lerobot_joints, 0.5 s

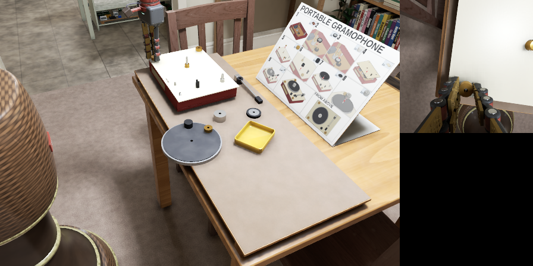R joints -26 31 33 78 1 38 14, 594 272 110, -1 0 -100, 19 -98 0, 22. Torso joints 254. Base. Camera 294 -766 658, 32 69 -65, 91 -42 0
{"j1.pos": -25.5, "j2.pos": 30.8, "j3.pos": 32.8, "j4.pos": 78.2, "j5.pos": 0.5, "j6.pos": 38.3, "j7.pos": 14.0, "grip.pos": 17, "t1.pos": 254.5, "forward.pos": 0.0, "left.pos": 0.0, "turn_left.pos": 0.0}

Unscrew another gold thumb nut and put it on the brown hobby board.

{"j1.pos": -25.4, "j2.pos": 30.6, "j3.pos": 33.0, "j4.pos": 78.1, "j5.pos": 0.7, "j6.pos": 38.0, "j7.pos": -50.8, "grip.pos": 10, "t1.pos": 254.4, "forward.pos": 0.0, "left.pos": 0.0, "turn_left.pos": 0.0}
